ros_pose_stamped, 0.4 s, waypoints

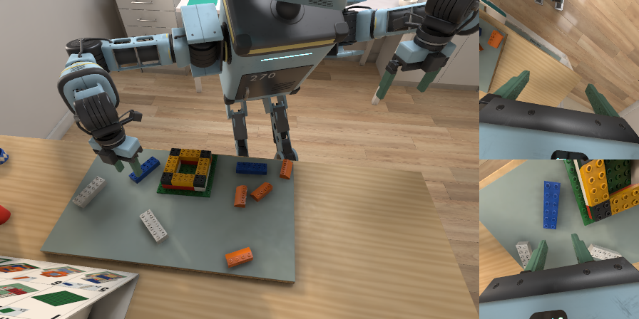R 386 -524 102, 0 0 -100, 51 86 0, 47. L 448 206 280, 0 0 -100, 0 100 0, 110. Base. Camera 889 -331 683, -61 15 -77, 24 97 0
right_pose: {position: {x: 0.3864, y: -0.5242, z: 0.1018}, orientation: {x: 0.267, y: 0.964, z: 0.000, w: 0.001}}
right_gripper: {position: 0.0474}
left_pose: {position: {x: 0.4478, y: 0.2055, z: 0.2797}, orientation: {x: 0.000, y: -1.000, z: 0.000, w: 0.000}}
left_gripper: {position: 0.1100}
base: {forward: 0.0000, left: 0.0000, turn_left: 0.000}

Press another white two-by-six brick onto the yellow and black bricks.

right_pose: {position: {x: 0.3801, y: -0.6542, z: 0.0681}, orientation: {x: 0.338, y: 0.941, z: -0.002, w: 0.002}}
right_gripper: {position: 0.0504}
base: {forward: -0.0001, left: -0.0001, turn_left: 0.000}
